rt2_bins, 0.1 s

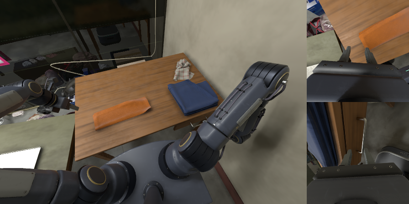R 204 -453 767, 61 13 -78, -76 -18 -62, 38. L 452 307 982, 23 -11 -97, -45 -90 0, 45. Base. Head -17 57. Camera 38 -21 1505, 51 -16 -84, -30 -96 0

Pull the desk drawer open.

0 128 127 123 129 124 122 167 128 128 128 128 128 128 151 128 128 128 128 128
